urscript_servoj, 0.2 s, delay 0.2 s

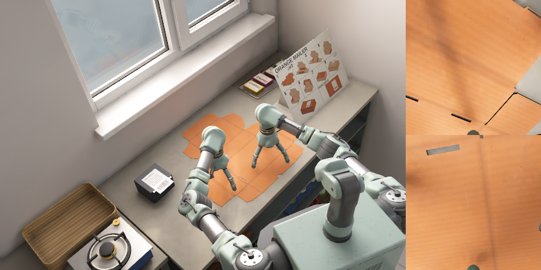R joints 70 10 -53 56 103 -133 -80, 625 -117 29, -3 -1 -100, -96 27 2, 142, tips 0 -82 147, 71 41 147, -71 41 147. L joints 69 13 -57 65 107 -132 -7, 610 116 29, -1 0 -100, 12 99 0, 142, tips 0 82 147, 71 -41 147, -71 -41 147. Torso joints 264. Base. Camera -380 391 1291, 70 -17 -70, -35 -93 -13
servoj([1.2208, 0.1695, -0.9332, 0.9806, 1.8064, -2.3201, -1.3883]) # right
rq_move(0) # right
set_thumb([0.000, -0.082, 0.147]) # right
set_index([0.071, 0.041, 0.147]) # right
set_middle([-0.071, 0.041, 0.147]) # right
servoj([1.2090, 0.2333, -1.0026, 1.1307, 1.8699, -2.2992, -0.1271]) # left
rq_move(0) # left
set_thumb([0.000, 0.082, 0.147]) # left
set_index([0.071, -0.041, 0.147]) # left
set_middle([-0.071, -0.041, 0.147]) # left
set_torso([0.264])
set_base([0.000, 0.000, 0.0000])

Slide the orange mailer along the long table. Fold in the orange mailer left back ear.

servoj([1.1745, 0.1826, -0.9344, 1.0187, 1.7667, -2.2845, -1.3977]) # right
servoj([1.1625, 0.2449, -1.0037, 1.1661, 1.8247, -2.2637, -0.1370]) # left
set_base([0.000, 0.000, -0.0003])
